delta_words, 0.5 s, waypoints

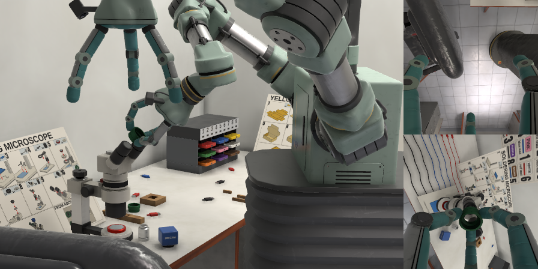R -135 299 1394, -70 65 28, -11 -49 87, 31, tips 0 -24 144, 20 12 145, -20 12 145. L -106 132 928, 1 100 0, 0 0 100, 142, tips 0 82 147, 71 -41 147, -71 -41 147. Base. Camera 638, 0 21 98, 100 -2 0

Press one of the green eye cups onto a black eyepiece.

R left 14 down 17 away 6 ccw 1 close 14t500517492i478488487m521488489 L left 1 B500500500
